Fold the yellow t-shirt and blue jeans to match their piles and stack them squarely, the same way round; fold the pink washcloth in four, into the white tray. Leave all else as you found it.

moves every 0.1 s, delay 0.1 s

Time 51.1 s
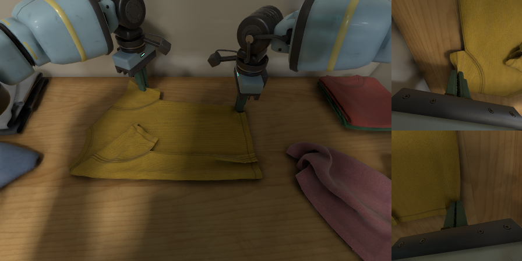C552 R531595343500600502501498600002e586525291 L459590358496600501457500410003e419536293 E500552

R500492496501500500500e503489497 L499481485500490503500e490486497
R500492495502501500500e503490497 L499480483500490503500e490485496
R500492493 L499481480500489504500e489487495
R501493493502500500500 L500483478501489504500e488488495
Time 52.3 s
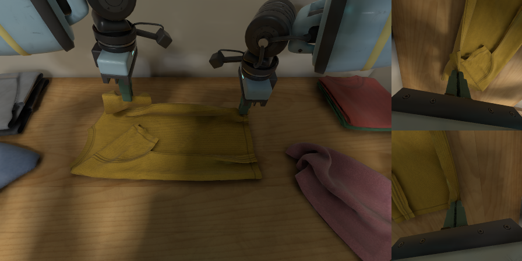C552 R531589333500599511501489599002e593517287 L458575328485599500507501400003e402524286 E500552

R500504492 L500510475501489496500
R500504492502500500500 L500513478500489496500
R500505494 L499515480500489496500e486505493
R501506495502500500500 L499516483500490497500
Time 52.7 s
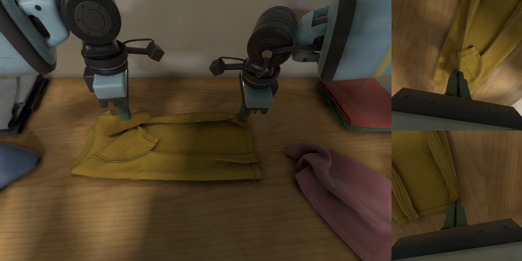C552 R531590330500599513501487599002e595517286 L458580317492600499524501403003e395527282 E500552

R500507495 L499517486500490497500
R500507496502500500500 L500518488501490497500
R500507497 L500518490501491497500
R500506498501500500500 L500518492500492497500
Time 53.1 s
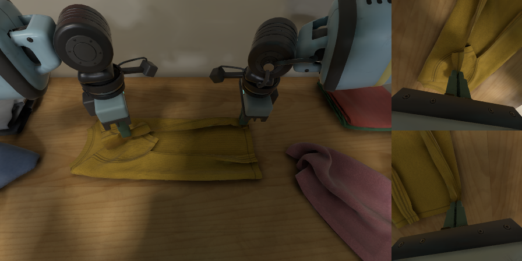C552 R531593328500599516501484599002e596518286 L458588311496600500538501408003e390530280 E500552

R500506499501500500500 L499517495500493498500
R500506499501500500500 L499514497500493498500
R501504500501500500500 L500508499
L500503499
